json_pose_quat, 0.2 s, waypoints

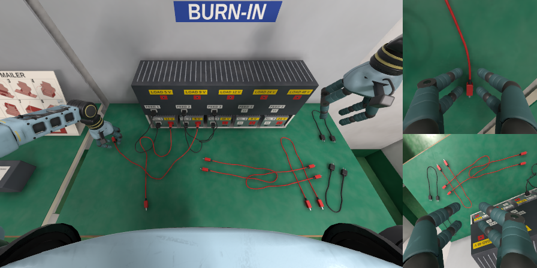R 390 -349 346, 1 0 -100, 42 91 0, 29, tips 18 -23 131, 19 23 131, -19 23 131, -19 -23 131. L 491 419 25, 0 -1 -100, -51 86 0, 23, tips 19 20 131, 19 -20 131, -19 -20 131, -19 19 131. Base. Head 0 57. Camera 124 0 650, 55 0 -84, 0 -100 0
{"right": {"position": [0.390, -0.349, 0.346], "rotation": [0.004, 0.218, 0.976, 0.001], "gripper": 0.029, "thumb": [0.018, -0.023, 0.131], "index": [0.019, 0.023, 0.131], "middle": [-0.019, 0.023, 0.131], "ring": [-0.019, -0.023, 0.131]}, "left": {"position": [0.491, 0.419, 0.025], "rotation": [0.003, 0.264, -0.964, 0.002], "gripper": 0.023, "thumb": [0.019, 0.020, 0.131], "index": [0.019, -0.020, 0.131], "middle": [-0.019, -0.020, 0.131], "ring": [-0.019, 0.019, 0.131]}, "base": [0.000, 0.000, 0.000], "head": [-0.001, 0.988]}

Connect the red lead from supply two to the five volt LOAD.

{"right": {"thumb": [0.018, -0.024, 0.131]}, "left": {"position": [0.490, 0.419, 0.015], "rotation": [0.003, 0.262, -0.965, 0.002], "gripper": 0.024, "thumb": [0.019, 0.021, 0.131]}}
